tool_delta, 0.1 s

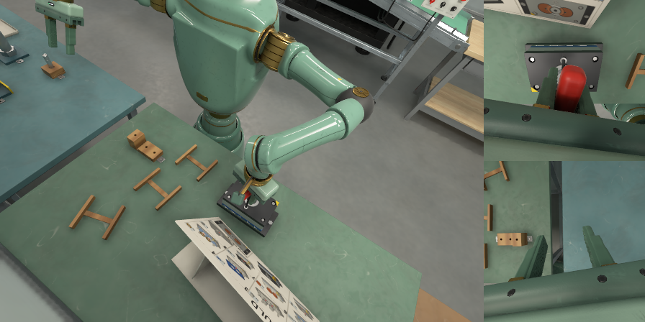R -462 487 671, -18 88 -43, -92 0 39, 51. L 108 617 289, 1 100 -1, -67 1 74, 20. Base. Camera 798, 12 83 55, 99 -14 0

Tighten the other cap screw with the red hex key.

R500500500 L499503501498500556481 B500500500
